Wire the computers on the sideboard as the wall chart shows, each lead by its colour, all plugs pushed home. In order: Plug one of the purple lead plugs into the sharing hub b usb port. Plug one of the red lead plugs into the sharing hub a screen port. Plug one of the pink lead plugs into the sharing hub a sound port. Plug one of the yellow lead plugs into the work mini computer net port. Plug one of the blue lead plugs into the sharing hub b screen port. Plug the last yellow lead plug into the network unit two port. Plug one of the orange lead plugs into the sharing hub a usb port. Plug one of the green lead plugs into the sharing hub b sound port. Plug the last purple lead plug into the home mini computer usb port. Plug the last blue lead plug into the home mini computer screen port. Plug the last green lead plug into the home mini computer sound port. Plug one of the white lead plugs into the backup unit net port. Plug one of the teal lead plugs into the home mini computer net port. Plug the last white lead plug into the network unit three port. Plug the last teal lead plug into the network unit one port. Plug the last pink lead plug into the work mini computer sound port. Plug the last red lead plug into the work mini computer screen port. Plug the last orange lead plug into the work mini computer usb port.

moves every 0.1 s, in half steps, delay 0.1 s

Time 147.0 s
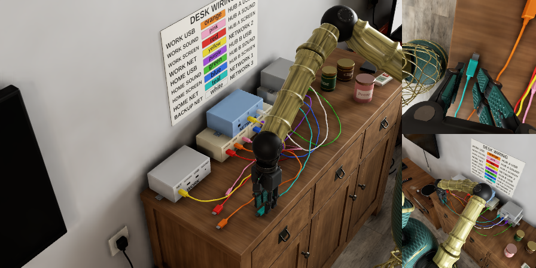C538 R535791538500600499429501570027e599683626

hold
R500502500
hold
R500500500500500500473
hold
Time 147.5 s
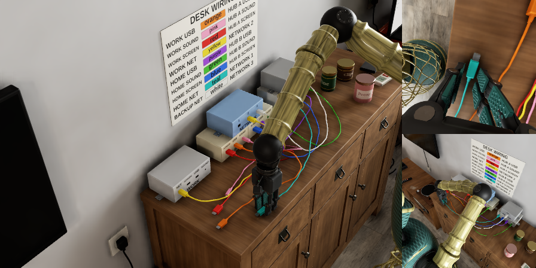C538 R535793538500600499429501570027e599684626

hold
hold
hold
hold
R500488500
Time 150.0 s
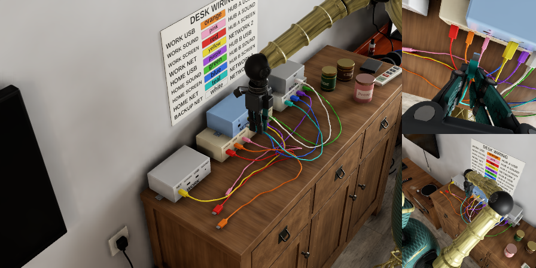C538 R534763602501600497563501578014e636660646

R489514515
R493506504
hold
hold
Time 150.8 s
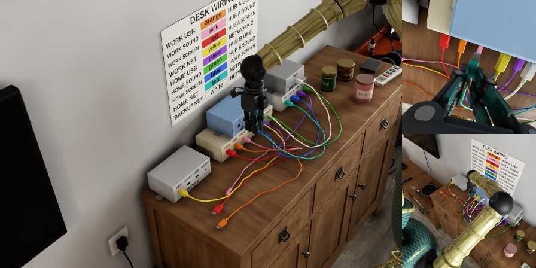C538 R530767607501600498564500577014e634662646

R487504505
R492500508
R490498509
R488500509
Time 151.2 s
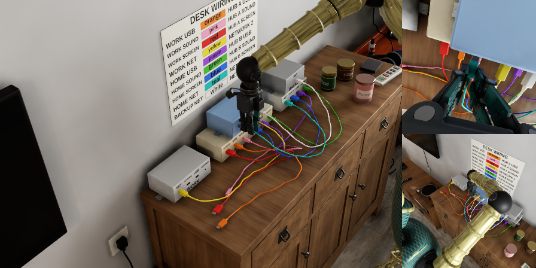C538 R527768608500600499565500576014e631664646

R486502511
R486502511
R483502514
hold
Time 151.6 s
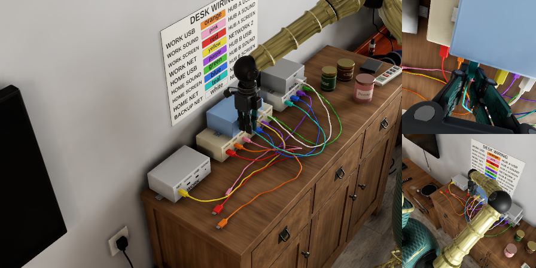C538 R525768610501600499565500576014e630665646

hold
hold
R497502503
R502502500500500502510
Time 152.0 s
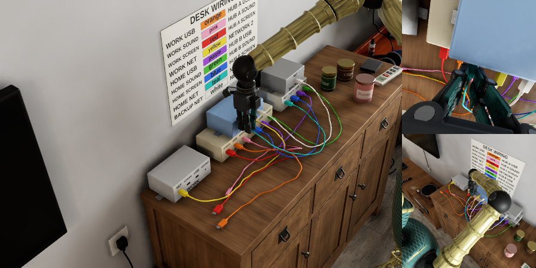C538 R525768610501600499565500576014e629665646

R502502498
hold
hold
R502496500
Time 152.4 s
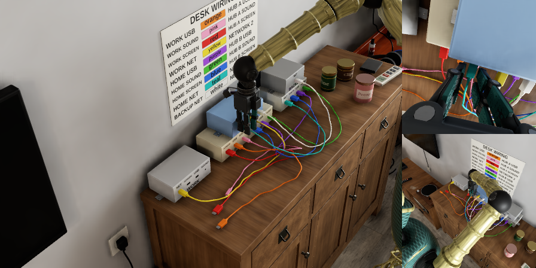C538 R525768610501600499565500576024e630665645

R503490497
R505478495e509496502
R511466483500494500500
R515462468498486498500
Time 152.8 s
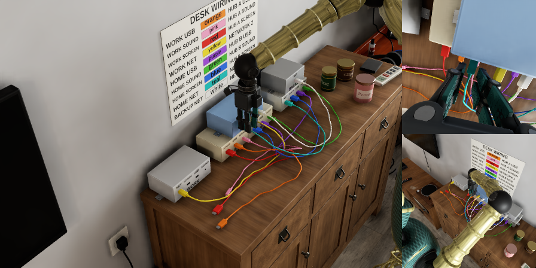C538 R526765609501600499565500576024e631664646

R511468450498470500500
R498484437500452500500e485508495
R482500430500436500500e464526496
R469516429498426500526e449540493
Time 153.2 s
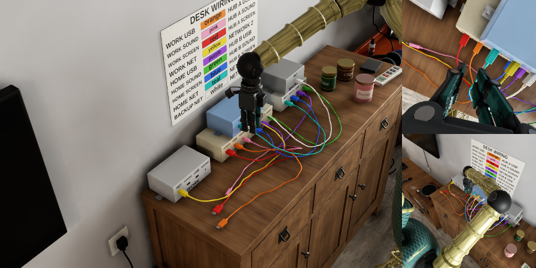C538 R527760597501600499541501591024e632663645

R466524430498424500500e444546490
R465528428498424500500e440550489
R465532428498422500500e439550485
R465536428498422502500e440552481
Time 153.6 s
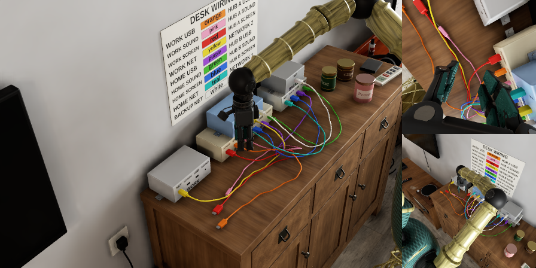C538 R519765582501600498484502599050e620672642

R467536427498422502500e444554478
R468532429498424502500e445552476
R468530433498428502500e447550473
R472528441498436502500e455544475
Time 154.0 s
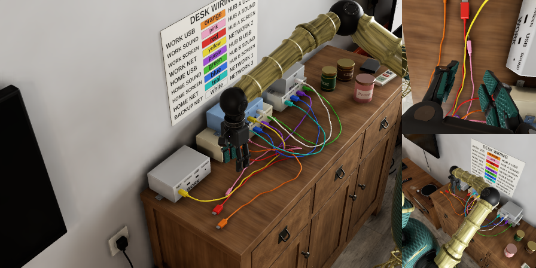C538 R512772567502600498432503573050e607683637

R480522457498454502500e469532480
R489512472498472502500e481520488
R495504487500486500500
R499500496500496500500
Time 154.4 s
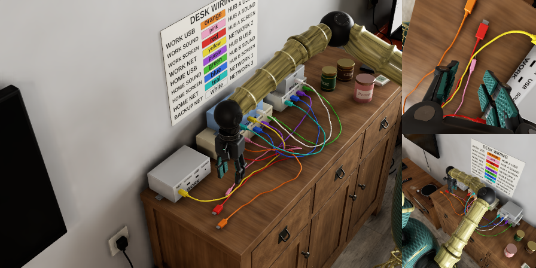C538 R508776558501600497413503549050e599691633

hold
hold
hold
hold
